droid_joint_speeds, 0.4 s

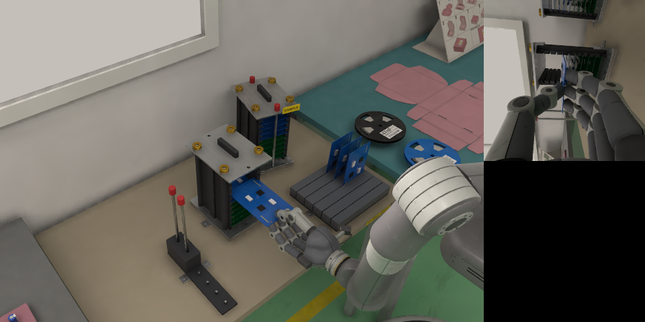R joints -80 65 -15 126 -137 93 -15, 491 307 915, 100 0 -5, -5 -2 -100, 0, tips 0 -11 175, 30 8 177, 0 8 177, -30 7 177. Torso joints 795. Base. Camera -54 920 1826, 57 -49 -66, -64 -77 1

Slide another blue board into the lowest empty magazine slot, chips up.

[0.21, 0.03, -0.12, -0.17, -0.20, -0.14, 0.00, 1.00, 0.000, -0.001, 0.002, 0.000, 0.000, 0.000, 0.000, 0.000, 0.003, 0.000, 0.000, 0.000, -0.001, 0.000, 0.000, 0.000]
